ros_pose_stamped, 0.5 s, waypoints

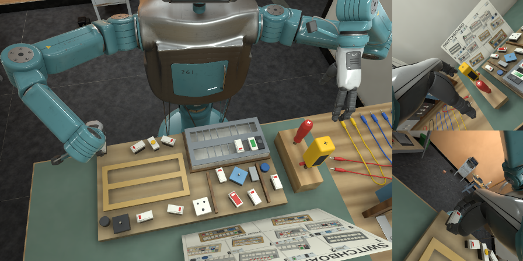R 406 -335 82, 0 0 -100, -99 -12 0, 39, tips 15 21 124, 20 74 125, 4 74 125. L 432 309 279, 0 0 -100, -100 0 0, 96, tips 15 12 123, 21 -106 124, 4 -106 125. Camera 842 -78 854, -51 5 -86, 9 100 0
right_pose: {position: {x: 0.4059, y: -0.3354, z: 0.0820}, orientation: {x: -0.748, y: 0.663, z: 0.001, w: 0.000}}
right_gripper: {position: 0.0385}
right_thumb: {thumb_x: 0.0154, thumb_y: 0.0206, thumb_z: 0.1243}
right_index: {index_x: 0.0203, index_y: 0.0741, index_z: 0.1251}
right_middle: {middle_x: 0.0043, middle_y: 0.0742, middle_z: 0.1252}
left_pose: {position: {x: 0.4316, y: 0.3088, z: 0.2789}, orientation: {x: 0.707, y: -0.707, z: 0.000, w: 0.000}}
left_gripper: {position: 0.0960}
left_thumb: {thumb_x: 0.0152, thumb_y: 0.0120, thumb_z: 0.1231}
left_index: {index_x: 0.0212, index_y: -0.1057, index_z: 0.1242}
left_middle: {middle_x: 0.0041, middle_y: -0.1062, middle_z: 0.1253}

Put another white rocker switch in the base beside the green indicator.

right_pose: {position: {x: 0.4124, y: -0.2565, z: 0.1308}, orientation: {x: -0.542, y: 0.840, z: -0.002, w: 0.001}}
right_gripper: {position: 0.0250}
right_thumb: {thumb_x: 0.0154, thumb_y: 0.0320, thumb_z: 0.1224}
right_index: {index_x: 0.0210, index_y: 0.0661, index_z: 0.1242}
right_middle: {middle_x: 0.0040, middle_y: 0.0692, middle_z: 0.1243}
left_pose: {position: {x: 0.4316, y: 0.3091, z: 0.2790}, orientation: {x: 0.707, y: -0.707, z: 0.000, w: 0.000}}
